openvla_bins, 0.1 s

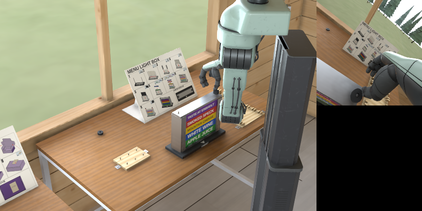R 262 -99 2284, 1 86 51, -68 -37 63, 45, tips 19 25 148, 31 89 150, 8 89 150, -13 48 80. Base. Camera 1344, -1 -85 -52

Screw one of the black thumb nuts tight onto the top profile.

133 130 124 128 128 128 101 128 128 128 128 128 128 128 128 128 128 128 128 128 128 128
